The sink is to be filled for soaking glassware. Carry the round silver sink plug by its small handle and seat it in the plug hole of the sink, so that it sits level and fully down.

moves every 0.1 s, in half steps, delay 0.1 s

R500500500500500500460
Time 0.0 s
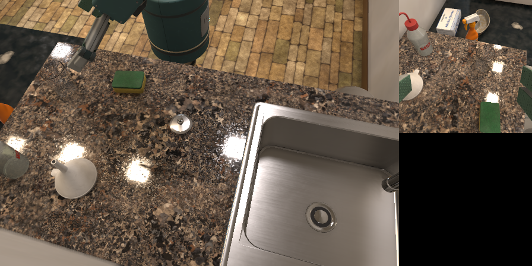C562 R428612372429570498501504600164e471479509

R510508498500494500460
R528518496502484498460
R543526492503474495500
R551534491505468493460
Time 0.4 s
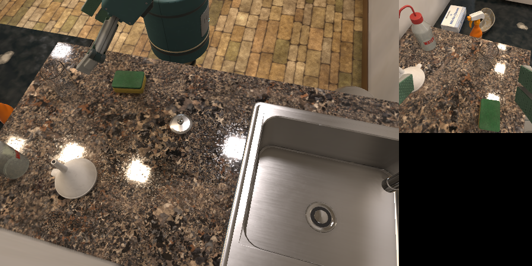C562 R432615371429570493493503600150e471479509

R552534493505466493460
R550534493505464493460
R548532493504462491460
R547530491504462491460
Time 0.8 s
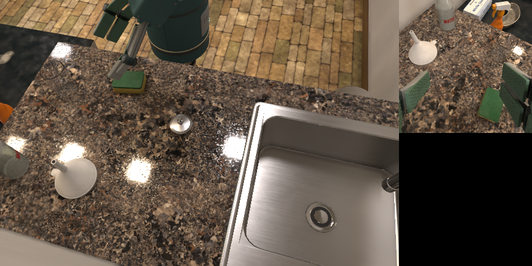C562 R443622369435573478467499595108e470479513

R545528492504464491461
R545530492506462490500
R544530494506462490500
R543528492506462490500
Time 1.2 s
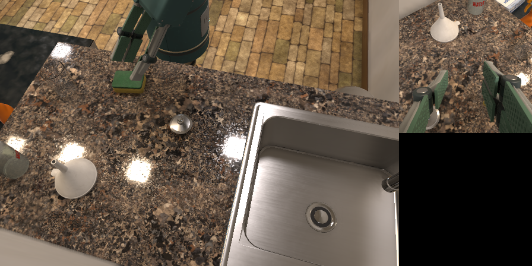C562 R454629368446577465443497582059e469479517

R543528490506462490500
R543530492506462490500
R543532492506462492500
R543532492505464493500
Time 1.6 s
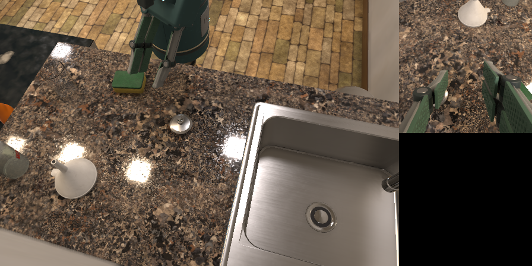C562 R463636366461581456422496563059e469479520

R543534490506464490500
R541538489506462492500
R542542485506462492500
R542546486508462492500
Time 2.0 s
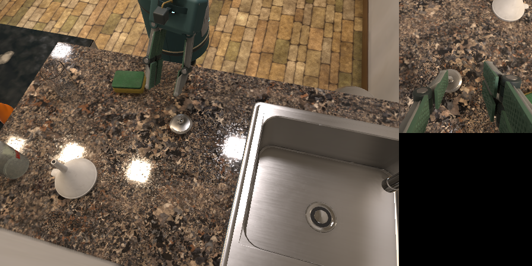C562 R472644363476584451408497539059e469479516

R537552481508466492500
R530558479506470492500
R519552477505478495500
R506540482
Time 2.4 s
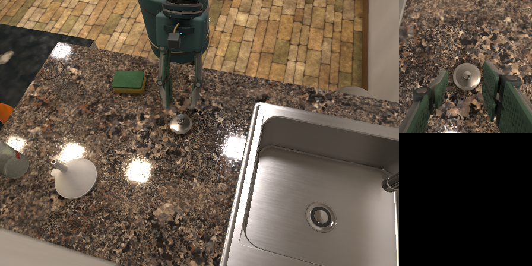C562 R480656359491587451401499516059e472479502

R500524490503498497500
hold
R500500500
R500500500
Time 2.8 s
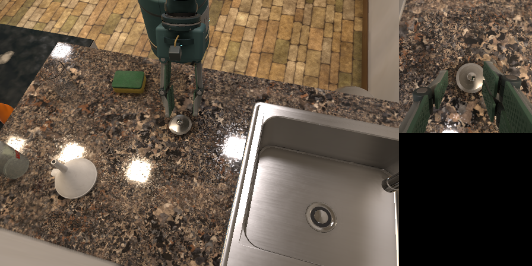C562 R480660357494587452401500513059e473480493

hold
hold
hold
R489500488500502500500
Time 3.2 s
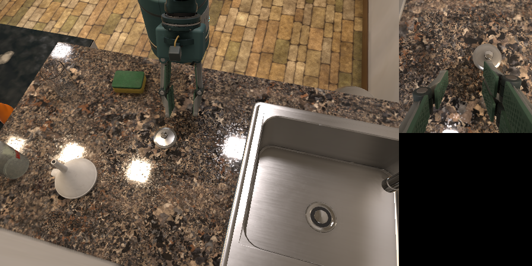C562 R480660357494587452401500513059e473480493

R476500475500504500500
R463500461500506500500
R455502455500508500500
R455512453500510502500
